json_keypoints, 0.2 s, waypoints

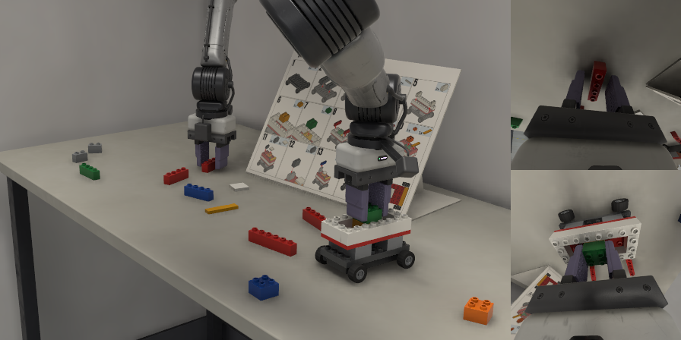R 331 -43 96, 0 0 -100, -70 -72 0, 31. L -46 401 19, 0 0 -100, 97 -25 0, 36. Base. Camera 404 -1137 488, -21 93 -29, 97 22 0
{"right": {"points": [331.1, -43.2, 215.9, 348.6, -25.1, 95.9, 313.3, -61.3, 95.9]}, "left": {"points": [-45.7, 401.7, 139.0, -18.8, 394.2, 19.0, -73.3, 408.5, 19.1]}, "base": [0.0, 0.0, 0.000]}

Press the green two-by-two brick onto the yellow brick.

{"right": {"points": [331.1, -42.9, 215.5, 354.2, -19.4, 95.4, 307.4, -67.4, 95.7]}, "left": {"points": [-45.7, 401.9, 139.2, -36.2, 399.0, 19.2, -55.9, 404.2, 19.2]}, "base": [-0.1, 0.1, 0.000]}
